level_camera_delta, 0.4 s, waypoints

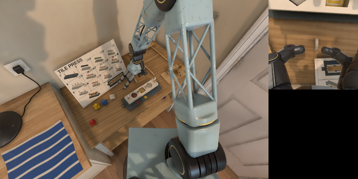R 13 803 592, -2 100 -2, -80 -2 -60, 42, tips 0 -34 158, 30 124 157, 0 31 160, -30 125 157. Base. Head 1 59. Camera 1646, 0 85 52, 100 0 0

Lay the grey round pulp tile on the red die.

R498516499500500500501t500500500i500499500m500500500r500500500 B500500500 E500501
